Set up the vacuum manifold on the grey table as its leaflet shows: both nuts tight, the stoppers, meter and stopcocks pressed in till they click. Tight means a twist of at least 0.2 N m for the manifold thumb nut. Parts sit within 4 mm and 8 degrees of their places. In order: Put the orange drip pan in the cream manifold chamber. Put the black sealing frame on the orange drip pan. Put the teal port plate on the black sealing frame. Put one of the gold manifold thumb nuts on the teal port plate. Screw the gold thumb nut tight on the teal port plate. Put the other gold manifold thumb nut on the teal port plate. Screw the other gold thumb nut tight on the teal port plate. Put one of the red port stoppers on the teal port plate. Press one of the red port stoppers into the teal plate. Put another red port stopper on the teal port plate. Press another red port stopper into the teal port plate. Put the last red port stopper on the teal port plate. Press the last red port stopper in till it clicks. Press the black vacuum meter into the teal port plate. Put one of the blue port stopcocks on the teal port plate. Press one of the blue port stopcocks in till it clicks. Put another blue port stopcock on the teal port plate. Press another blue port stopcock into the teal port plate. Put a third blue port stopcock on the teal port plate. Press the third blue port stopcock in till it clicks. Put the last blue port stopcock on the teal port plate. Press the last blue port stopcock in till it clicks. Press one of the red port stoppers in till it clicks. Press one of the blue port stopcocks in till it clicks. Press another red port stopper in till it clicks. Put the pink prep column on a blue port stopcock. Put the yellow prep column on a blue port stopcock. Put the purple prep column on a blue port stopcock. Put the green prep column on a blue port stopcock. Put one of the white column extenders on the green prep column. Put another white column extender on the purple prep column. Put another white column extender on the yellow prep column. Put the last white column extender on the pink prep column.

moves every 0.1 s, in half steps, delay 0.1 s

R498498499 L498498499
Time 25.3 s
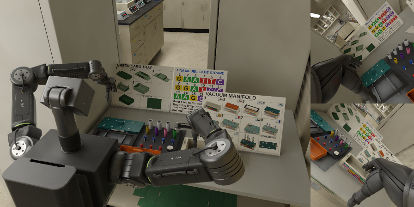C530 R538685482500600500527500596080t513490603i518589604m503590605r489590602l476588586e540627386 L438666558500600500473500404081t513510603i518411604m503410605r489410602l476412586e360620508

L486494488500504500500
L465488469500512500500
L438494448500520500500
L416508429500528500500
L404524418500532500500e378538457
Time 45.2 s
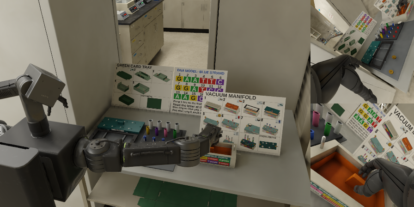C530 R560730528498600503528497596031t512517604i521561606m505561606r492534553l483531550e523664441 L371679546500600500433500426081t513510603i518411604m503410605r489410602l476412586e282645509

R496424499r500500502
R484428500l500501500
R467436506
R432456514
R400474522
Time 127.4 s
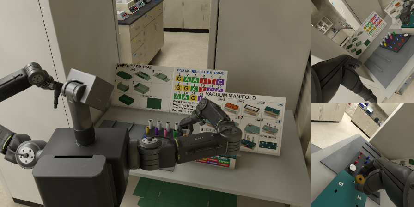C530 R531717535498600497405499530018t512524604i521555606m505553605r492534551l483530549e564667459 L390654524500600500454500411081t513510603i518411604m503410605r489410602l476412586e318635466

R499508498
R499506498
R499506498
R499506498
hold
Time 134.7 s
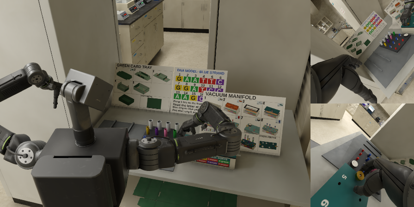C530 R533721537500600500404500529034t513517605i521566606m505563605r492534556l482533550e564668459 L390654523500600500454500411081t513510603i518411604m503410605r489410602l476412586e318635466

R462498496i499496500m500499500
R469496468i500499500m500501500
R476498451
R485498446i500501500
R507498455
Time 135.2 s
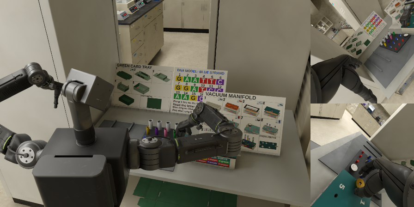C530 R527721534500600501405500530035t510513605i520561605m505562605r492534556l482533550e564668458 L390654524500600500454500411081t513510603i518411604m503410605r489410602l476412586e318635466

R532498472
R538500502
R531500529
R521500546
R515498551
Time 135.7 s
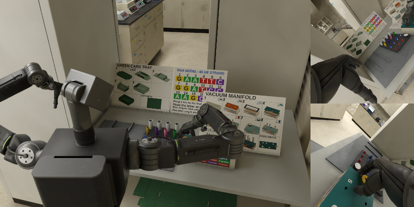C530 R533721533500600500404499529035t513517605i520562605m506567606r492534556l482533550e565667455 L390654523500600500454500411081t513510603i518411604m503410605r489410602l476412586e318635466

R492500543m500493499e487500544
R469500525i499495500m500497500e490500530
R462498496i499496499m500499500e500496503
R468498466i500499500m500501500
R478496449
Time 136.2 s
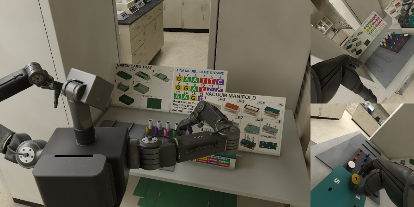C530 R529722538500600500405500530031t512517605i520561605m505561605r492534556l482533550e563668462 L390654524500600500454500411081t513510603i518411604m503410605r489410602l476412586e318634466

R485496446
R507498455
R532498472
R538500502
R531500529
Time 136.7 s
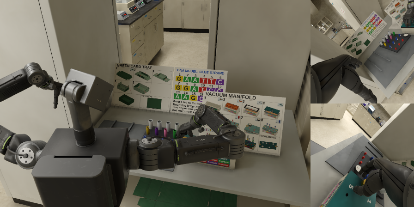C530 R530721530500600501405500530032t513517605i520562606m505562605r492534556l482533550e566666453 L390654523500600500454500411081t513510603i518411604m503410605r489410602l476412586e318635466

R520500547
R513500552m499496500
R492500543m499493499
R470500527i498495499
R462498496m500499500
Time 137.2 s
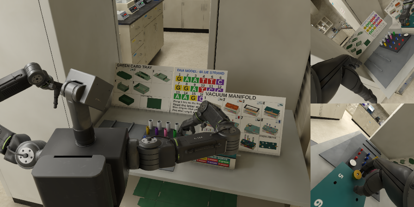C530 R533721538500600500404500530033t513517605i521564606m505562605r492534556l482533550e564668461 L390654524500600500454500411081t513510603i518411604m503410605r489410602l476412586e318635466

R468496466i500499500m500501500
R478496449
R485498446i500501500
R507498455
R532498472
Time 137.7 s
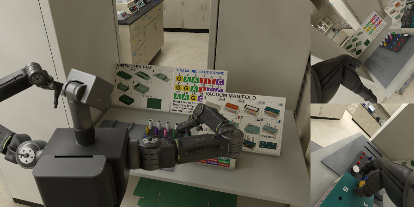C530 R527721532500600501405500530033t512516605i520561605m505562605r492534556l482533550e565667456 L390654523500600500454500411081t513510603i518411604m503410605r489410602l476412586e318635466

R538500502
R531500529
R520500545
R517498550e487502549
R501500539m499493499
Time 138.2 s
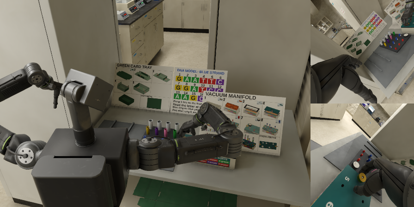C530 R533721535499600500404499529036t513517605i521565605m506566606r492534556l482533550e565668457 L390654523500600500454500411081t513510603i518411604m503410605r489410602l476412586e318635466

R487500522i499495500
R479500491i499494500m500499500
R478500469i500498500m500501500
R488498469
R493498483i500501500
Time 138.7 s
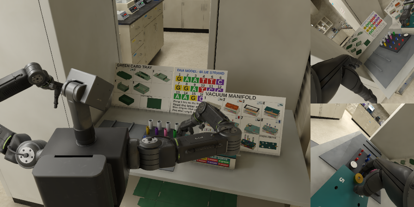C530 R531722536500600500405500530031t513517605i520560605m505561605r492534556l482533550e564667460 L390654523500600500454500411081t513510603i518411604m503410605r489410602l476412586e318634466

hold
R499500498i500501500
hold
R500498500
R506498515
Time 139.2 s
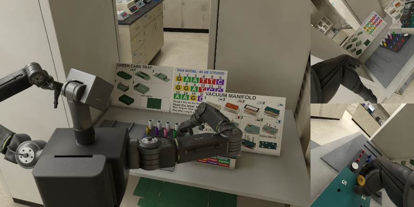C530 R530722535500600500405500530032t513517605i520562605m505562605r492534556l482533550e565667458 L390654524500600500454500411081t513510603i518411604m503410605r489410602l476412586e318634466

R508498531
R498498531
R486498518
R479496488
R480496465
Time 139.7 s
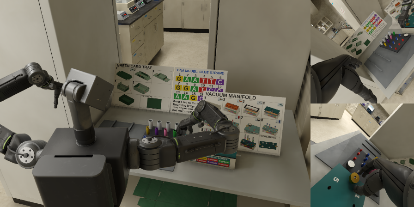C530 R530722540500600500405500530032t513517605i520562605m505562605r492534556l482533550e563668463 L390654524500600500454500411081t513510603i518411604m503410605r489410602l476412586e318634466

R481498450
R485498446
R507498452
R532498472
R538500502
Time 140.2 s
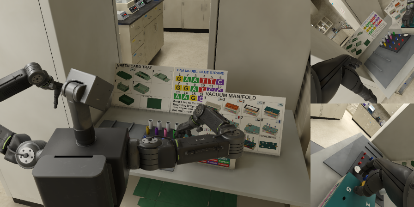C530 R528721530500600501405500530032t513517605i520562605m505562605r492534556l482533550e565667455 L390654523500600500454500411081t513510603i518411604m503410605r489410602l476412586e318634466

R531500529
R520500545
R515500551
R492500543m499493499
R470500527i499495500
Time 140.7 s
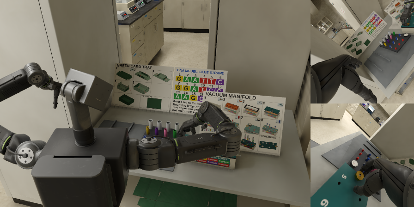C530 R533721536500600500404500529035t513517605i521566606m506564605r492534556l482533550e564668459 L390654523500600500454500411081t513510603i518411604m503410605r489410602l476412586e318634466

R462498496m500499500
R468496466i500499500m500501500
R476496451
R485498446t502501500
R507498455t504504500
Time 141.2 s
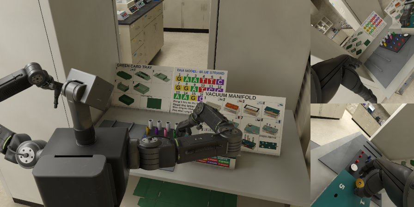C530 R528721534500600501405500530036t510513605i520561606m505562605r492534556l482533550e564668458 L390654524500600500454500411081t513510603i518411604m503410605r489410602l476412586e318635466

R532498472
R538500502
R531500529e494498526
R521500546
R516500553
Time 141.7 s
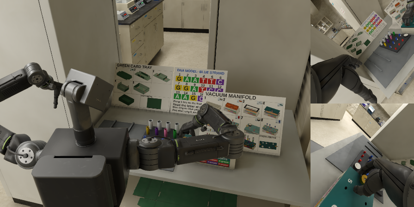C530 R533721533499600500404499529034t513517605i520561606m506567606r492534556l482533550e565667455 L390654523500600500454500411081t513510603i518411604m503410605r489410602l476412586e318634466

R492500543m499493499
R470500527m500497500
R461498494i499496499m500499500
R468496466i500499500m500501500
R478498449
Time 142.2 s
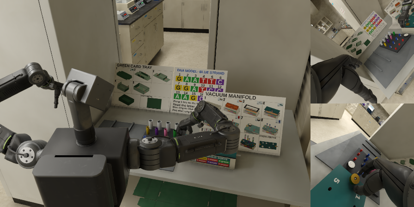C530 R529722539500600500405500530031t513517605i520561605m505561605r492534556l482533550e563668462 L390654524500600500454500411081t513510603i518411604m503410605r489410602l476412586e318635466

R485498446t502501500i500501500
R507498455t504504500
R532498472
R538500502t500501500
R531500529
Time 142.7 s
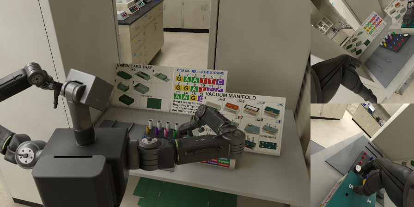C530 R530721530500600501405500530032t513517605i520562605m505562605r492534556l482533550e566666453 L390654523500600500454500411081t513510603i518411604m503410605r489410602l476412586e318635466

R520500547
R513498552m499495499
R492500543m499493499
R470500527i498495500
R462498496m500499500
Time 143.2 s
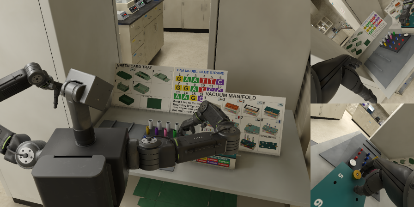C530 R532722539500600500404500530032t513517605i520563605m505561605r492534556l482533550e563668461 L390654524500600500454500411081t513510603i518411604m503410605r489410602l476412586e318635466

R468496466i500499500m500501500
R478496449
R485498446
R507498455t506504500
R532498472t503503499
